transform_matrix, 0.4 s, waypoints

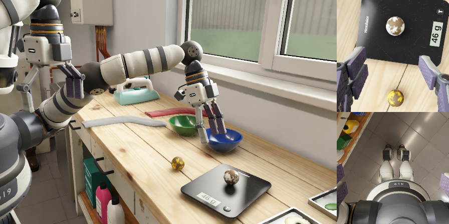R 280 28 261, 0 0 -100, 0 -100 0, 120. L 573 302 149, 35 -7 -93, -20 -98 0, 72. Camera 750 -404 439, -38 87 -31, 91 41 3
right matrix: 1.000 0.000 0.001 0.280 0.000 -1.000 0.000 0.028 0.001 0.000 -1.000 0.261; gripper: 0.120
left matrix: 0.914 -0.202 0.352 0.573 -0.188 -0.979 -0.072 0.302 0.359 0.000 -0.933 0.149; gripper: 0.072

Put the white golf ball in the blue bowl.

right matrix: 1.000 0.000 0.000 0.280 0.000 -1.000 0.000 0.028 0.000 0.000 -1.000 0.261
left matrix: 0.880 -0.230 0.416 0.615 -0.214 -0.973 -0.086 0.287 0.425 -0.013 -0.905 0.102
